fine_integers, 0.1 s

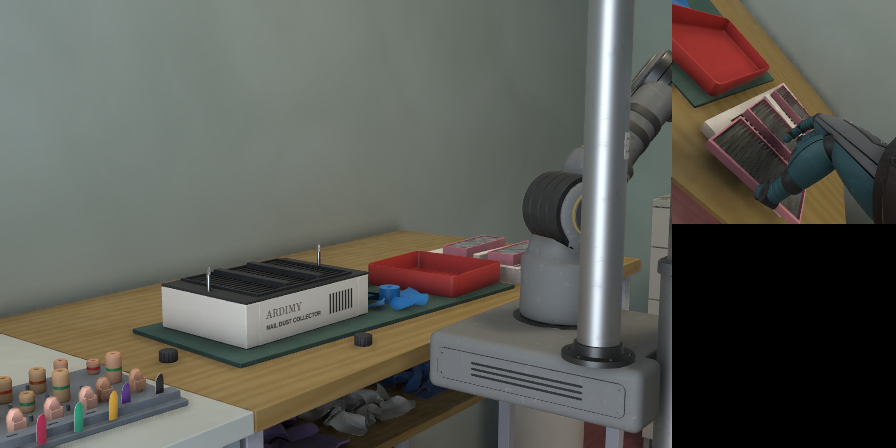R 278 -410 82, 1 0 -100, 100 1 1, 45, tips 13 -1 103, 12 77 103, 5 36 62. Base. Camera -517 1225 385, 63 -76 -15, -77 -63 -1
27827,-41015,8168,22089,22289,73,4527,1277,-121,10298,1245,7697,10348,501,3636,6232,0,0,0

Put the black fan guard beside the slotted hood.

29166,-36648,10542,20897,23420,-47,3145,1277,979,9098,1245,6797,9148,523,3629,6270,-4,0,0
